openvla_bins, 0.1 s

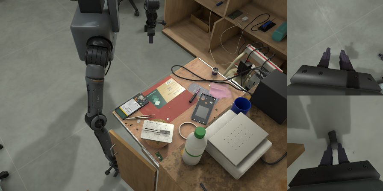R -176 519 1714, 1 60 80, -88 -37 29, 20. L 52 -397 1742, 1 60 80, -4 80 -60, 32. Camera 1696, -1 -60 -80

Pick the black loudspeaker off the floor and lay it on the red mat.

126 118 129 128 128 128 47 128 128 128 128 128 128 86
